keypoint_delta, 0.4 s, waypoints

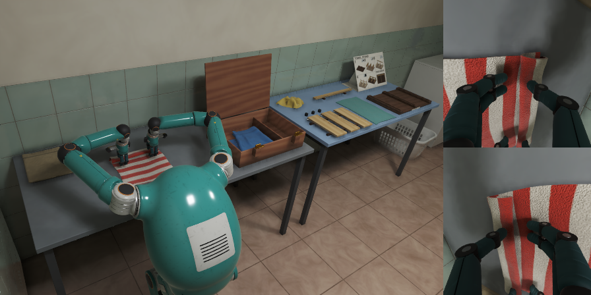R -320 1116 1592, -19 93 30, 50 36 -79, 32, tips 0 -25 145, 12 24 146, -12 24 146. L -461 1116 1495, -19 94 28, -51 -34 79, 32, tips 0 25 145, 12 -24 146, -12 -24 147. Base. Camera 1153, 4 55 83, 100 -8 0

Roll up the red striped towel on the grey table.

R490483517521521469529504458t500500500i500500500m500501500 L489484517524522461522501464t500500500i500500500m500500500 B500500500
